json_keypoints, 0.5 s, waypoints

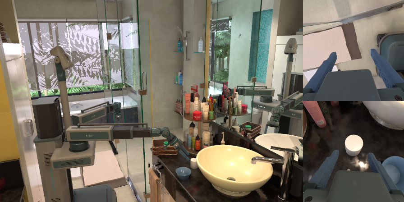R 802 -371 85, 61 -22 -76, -34 -94 0, 69. L 370 499 27, 0 0 -100, 0 -100 0, 80. Camera 278 -1733 880, 19 95 -26, 98 -21 -3
{"right": {"points": [728.9, -343.9, 175.8, 817.4, -328.9, 84.6, 787.1, -412.5, 84.8]}, "left": {"points": [370.4, 499.4, 147.4, 370.2, 449.4, 27.5, 370.2, 549.4, 27.4]}}

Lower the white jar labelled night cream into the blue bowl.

{"right": {"points": [801.3, -369.8, 157.5, 861.8, -344.8, 47.6, 831.3, -428.4, 47.8]}, "left": {"points": [370.3, 499.4, 147.6, 370.2, 449.4, 27.6, 370.2, 549.4, 27.6]}}
